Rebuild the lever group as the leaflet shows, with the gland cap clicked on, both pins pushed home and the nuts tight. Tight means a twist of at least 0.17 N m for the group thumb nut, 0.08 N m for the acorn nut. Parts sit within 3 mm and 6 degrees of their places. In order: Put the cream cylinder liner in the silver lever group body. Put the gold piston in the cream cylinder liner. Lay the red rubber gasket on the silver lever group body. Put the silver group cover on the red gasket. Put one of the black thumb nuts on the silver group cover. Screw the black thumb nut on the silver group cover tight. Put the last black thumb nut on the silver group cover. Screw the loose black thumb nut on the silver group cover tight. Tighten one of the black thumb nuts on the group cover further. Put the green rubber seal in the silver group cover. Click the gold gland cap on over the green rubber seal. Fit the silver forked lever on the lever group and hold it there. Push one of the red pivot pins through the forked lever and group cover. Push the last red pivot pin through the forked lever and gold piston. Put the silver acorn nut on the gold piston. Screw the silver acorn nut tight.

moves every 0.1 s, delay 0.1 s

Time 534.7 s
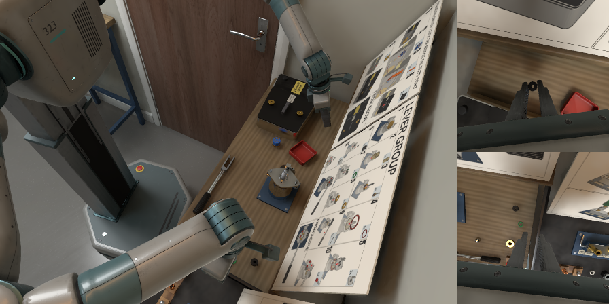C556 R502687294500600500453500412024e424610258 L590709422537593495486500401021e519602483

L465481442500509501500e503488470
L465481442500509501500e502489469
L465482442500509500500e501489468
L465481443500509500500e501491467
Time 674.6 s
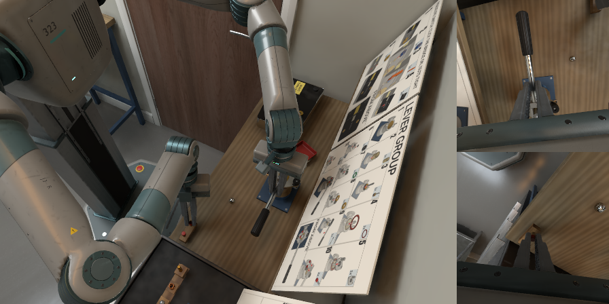C556 R473716331501594466600500503010e444632277 L536696347506599489412510547013e514600433

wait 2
R499491501
R499483501
R500476501
R500472502501498500500
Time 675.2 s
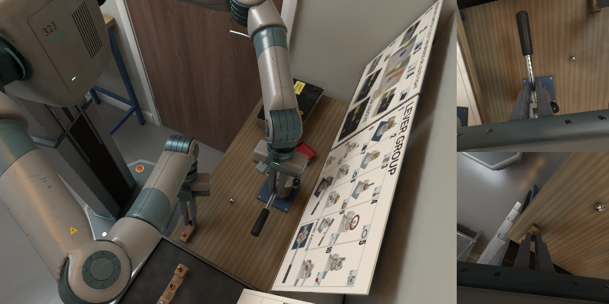C556 R473715331501594466600500503010e445632277 L536696347506599489412510547013e514600433

R500471509505487501500e500479491
R500471518510474502500e496475487
R499477530514461504500e495476487
R497484539517453506500e495480489
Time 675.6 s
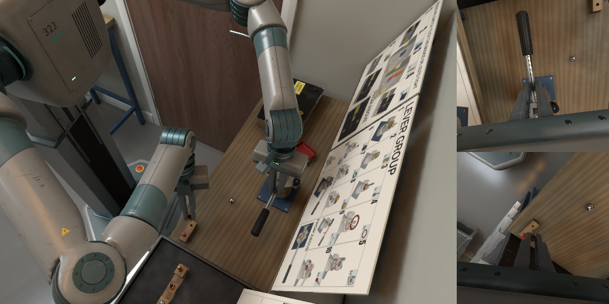C556 R474706333504595470599500514010e445626274 L536696347506599489412510547013e514600433

R495491544517449509500e499485494
R494495546517448511500e504488499
R493497546515447514500e513489507
R492497545514447515500e521490516
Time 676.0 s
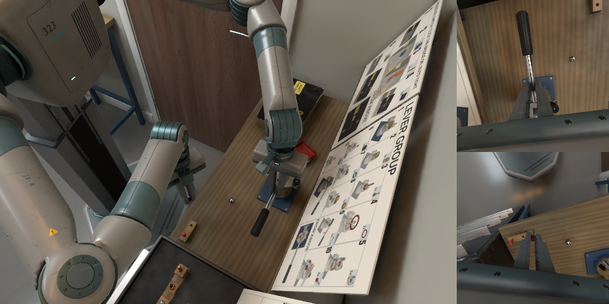C556 R473702346506599491577501564010e444620272 L536696347506599489412510547013e514599433

R490496544511447517500
R490496542508447519500
R492496540505447520500
R496496537502447520500
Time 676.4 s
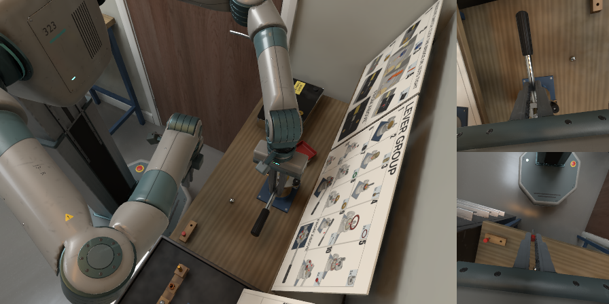C556 R470701359488599502528501596010e453617279 L536696347506599489412510547013e514600433

R505496532499447520500
R514495526495447519500
R525494518492446518500
R532494511490446517500
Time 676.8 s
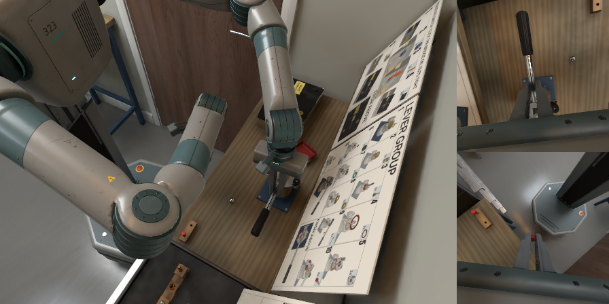C556 R471701370468594489469500595010e469617299 L537696347506599489412510547013e514599433

R536494505487446515500e537479587
R540494502485447513500e532471589
R543493500483447510500e526462590
R546493500482447507500e518470586
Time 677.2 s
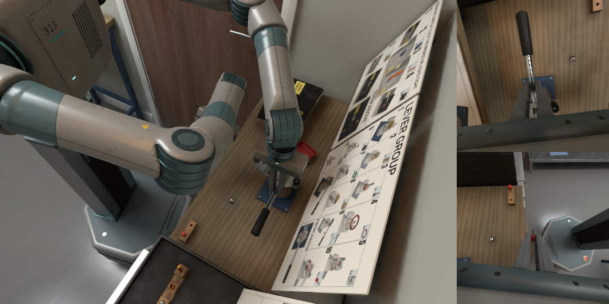C556 R482699373467584457420500561010e481611326 L537696348506599489412510547013e514599433

R548493501481446504500e510479575
R549493503480446502500e504492562
R550493504479446499500e501494553
R551492506480446496500e499499538 Le500502497
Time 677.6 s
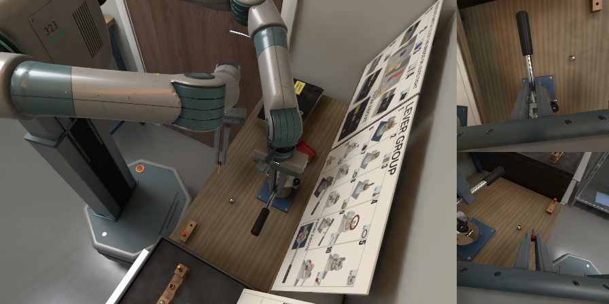C556 R497697373496570429400500505010e486603352 L537696348506599489412510547013e514600433

R551493509481446493500e499503520
R551492511482446491500e499510501
R550493511484446488500e499516487
R549493510486448486500e500509480
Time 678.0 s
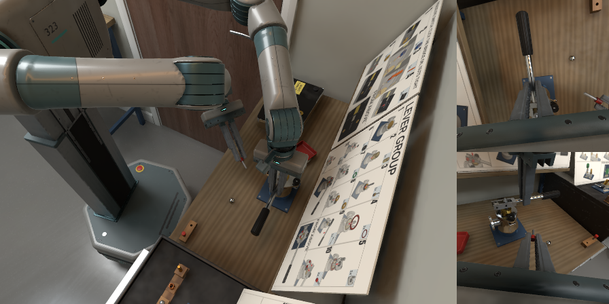C556 R514695375544552427415500448010e485603361 L537696348506599489412510547013e514599433

R547495501491460488500e500506469
R544497493495473492500e500502467
R531498490e500500473
R517499493e500499485
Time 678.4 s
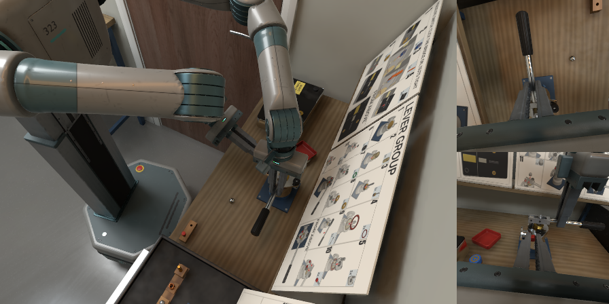C556 R530693377580536451448500414010e485606354 L537696348506599489412510547013e514599433

Re500499493
hold
hold
hold
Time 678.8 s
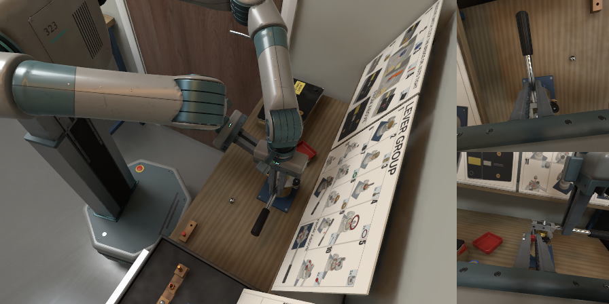C556 R535693375583535456453500412010e485605351 L537696348506599489412510547013e514599433

hold
hold
R498500498
hold
hold
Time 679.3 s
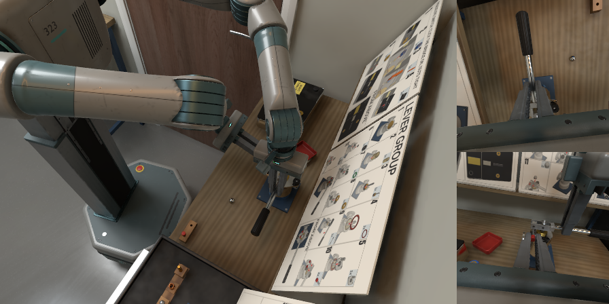C556 R535694375583535456453500412010e485605351 L537696348506599489412510547013e514599433

hold
hold
R502498499 L498499500
R505498497
R508498496
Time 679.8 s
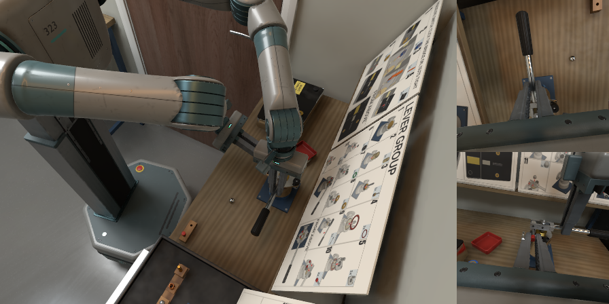C556 R535694374583535455452500412010e485606350 L537696348506599489412510547013e514599433

R508498495 L498499500
R508499495500499500500
R508499495
R506499496
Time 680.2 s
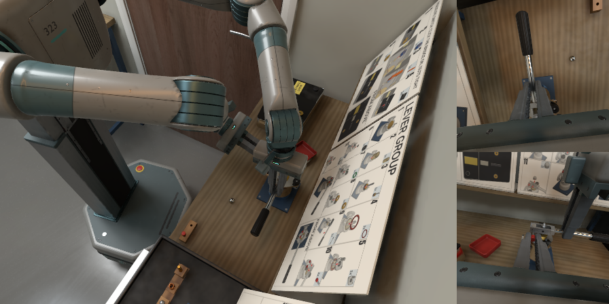C556 R538693373583535456453500412010e485605349 L536696348506599489412510547013e514599433

hold
hold
hold
R503499498
R506499497
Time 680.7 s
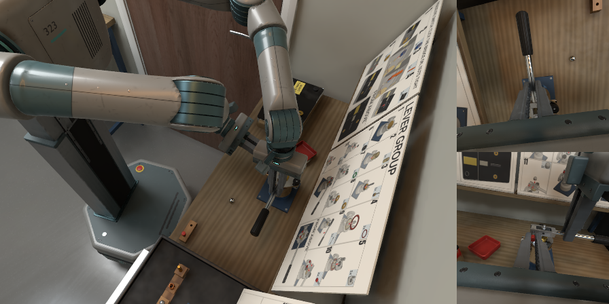C556 R540693372583535456453500412010e485604348 L536696348506599489412510547013e514599433

R508499495
R508499495
R506499496
hold
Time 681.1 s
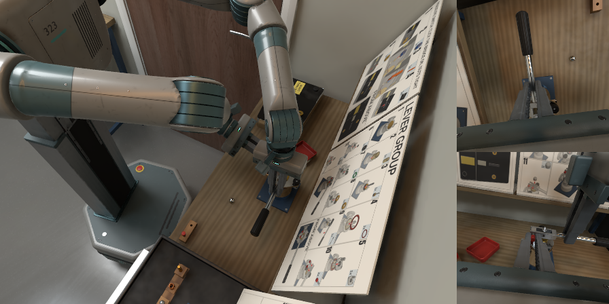C556 R542693371583535456453500412010e485604348 L536696348506599489412510547013e514599433

hold
hold
hold
R501499499
R504499497
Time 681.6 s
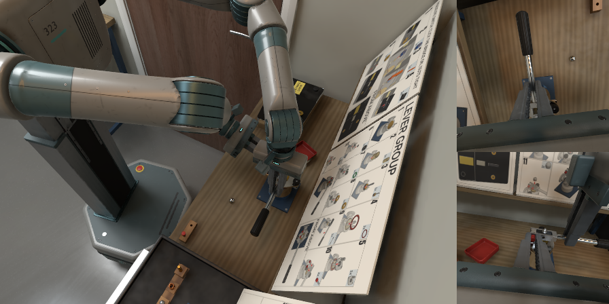C556 R543693370583535456453500412010e485604347 L536696348506599489412510547013e514599433

hold
hold
hold
R500499499500500500514
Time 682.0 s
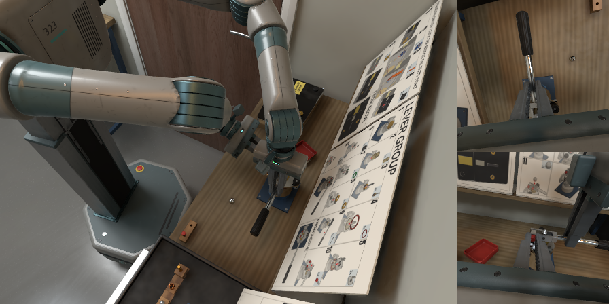C556 R544693370583535456453500412010e485603347 L536696347506599489413511548013e514599433

R499499500500500500504
hold
L498498500
hold
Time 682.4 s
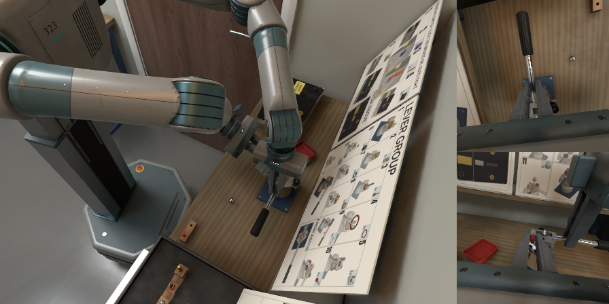C556 R544693370583535456453500412014e485603347 L536696348506599489412510547013e514599433

hold
hold
R499499500
hold
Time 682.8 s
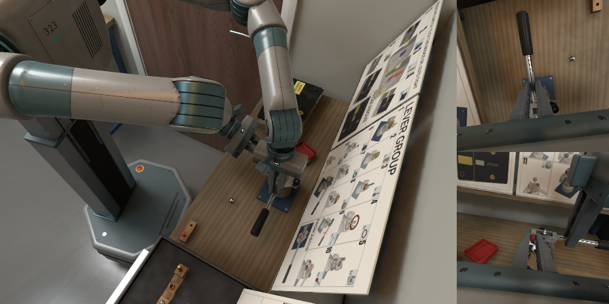C556 R544694370583535456453500412014e485603347 L536696348506599489412510547013e514599433

hold
R481493510
R463489518501500501500
R450491521504500507500
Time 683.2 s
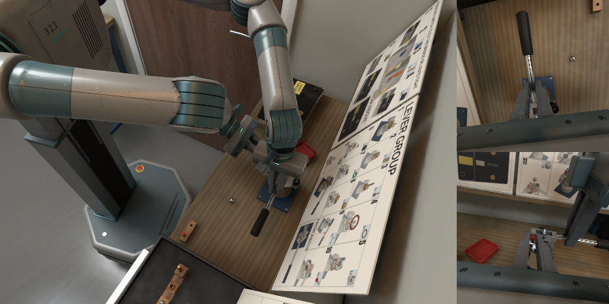C556 R542693371583535456453500412014e485603347 L536696347506599489412510547013e514599433

R449497514507501513500
R453505497510501519500
R458510482511501521510
R462511470512500522500
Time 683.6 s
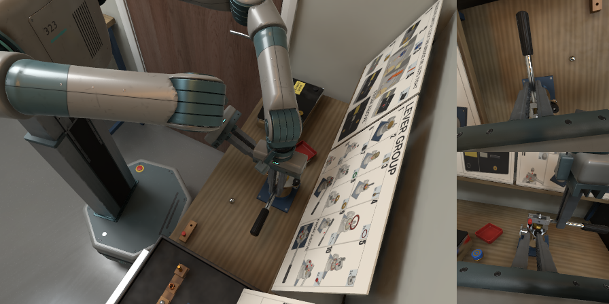C556 R526692374577550459453500412014e486600345 L536696348506599489412511547013e514599433

R464511466512500523500
R464511465512500523500e481483425
R465510465512500523500e474492419
R464510465513500523500e468496418
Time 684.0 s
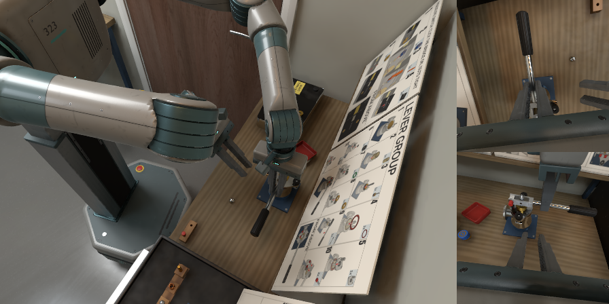C556 R515696364561572467453500412024e482593326 L536696347506599489412510547013e514599433

R465510465513500523500e463499420
R465509465513500523500e459502426
R465509465512500522500
R464508466512500522500e458499441
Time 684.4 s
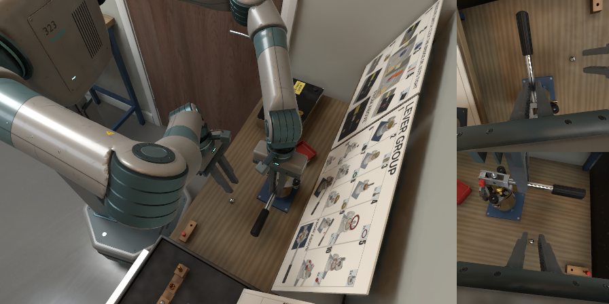C556 R504700352540589478453500412024e472592300 L536696347506599489412510547013e514599433

R464507466512500522500e455502444 Le499501499
R465506467512501523500e456502450 L499498501
R464507466513501523500
R464506467513500523500
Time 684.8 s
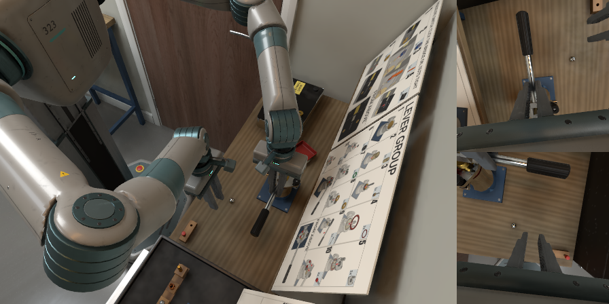C556 R492703340516598491453499412024e457592281 L536696347506599489412510547013e514599433

R465505467512500522500
R465505467512500522500
R464506468512500522500
R465510471512500522500
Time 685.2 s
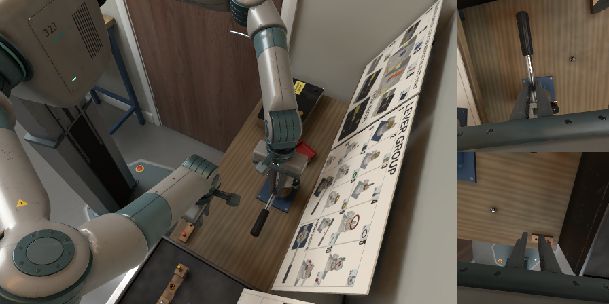C556 R481705329491600504453500412024e445592269 L536696347506599489412510547013e514599433

R467513477511500520500
R477511486508500514500
R487506494504500508500
hold
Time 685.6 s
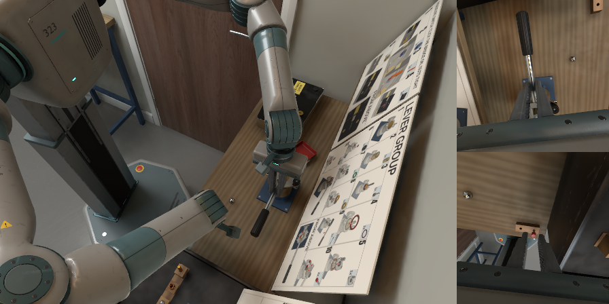C556 R472709321472595516453501412024e438597264 L536696347506599489412510547013e514599433

hold
hold
hold
hold
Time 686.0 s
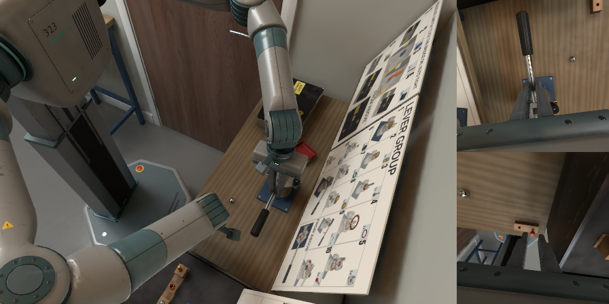C556 R471709321470594516453500412024e438598264 L536696347506599489412510547013e514599433

hold
R499499502e506498504
Re506498504
hold
hold
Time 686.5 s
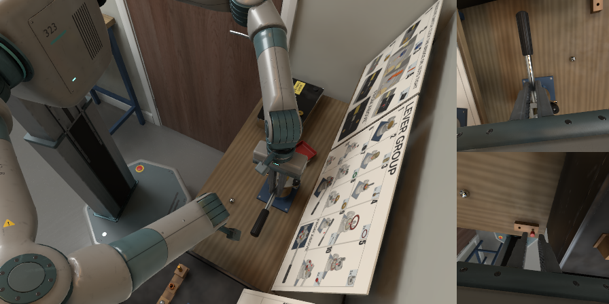C556 R471709321470594516453500412024e438597264 L536696347506599489412510547013e514600433

hold
hold
R496508503e499514500
R493517505e497523499
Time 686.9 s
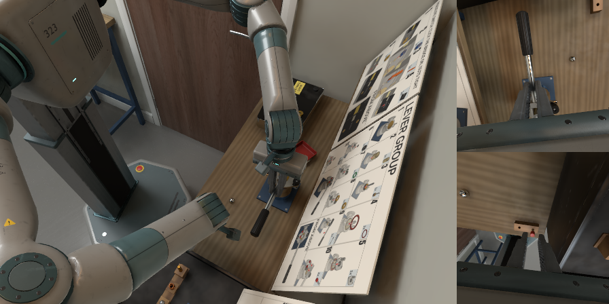C556 R471710321470594516453500412024e438597264 L536696347506599489412510547013e514600433

R491521505e498525500
R493518504
R496510503
R497505503
